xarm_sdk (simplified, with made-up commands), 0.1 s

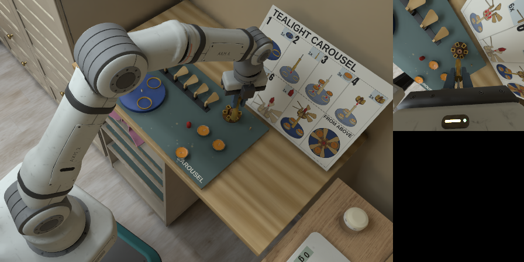R 594 -210 125, 0 0 -100, 73 -68 0, 15. Camera 3 -403 938, 46 25 -85, 56 -83 7
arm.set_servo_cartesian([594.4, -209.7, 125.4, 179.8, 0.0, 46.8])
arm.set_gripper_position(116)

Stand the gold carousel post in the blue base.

arm.set_servo_cartesian([582.9, -168.5, 132.2, 180.1, -0.5, 65.3])
arm.set_gripper_position(5)
